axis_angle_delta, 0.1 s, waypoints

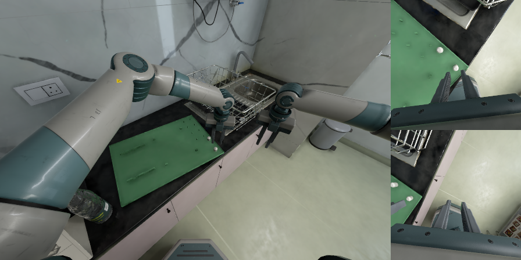R 553 -321 1003, 0 0 -100, -50 -87 0, 30. L 614 -116 946, 0 0 -100, -17 -98 0, 30. Base. Head 0 46. Camera 137 -3 1527, 69 0 -72, 0 -100 0

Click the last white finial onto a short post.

right position: 0.0 0.0 0.0; rotation: -0.38 0.02 0.93 0.4
left position: 0.2 0.0 -3.7; rotation: -0.31 -0.95 -0.07 0.4
base: 0.0 0.0 0.0
head: -0.1 0.0
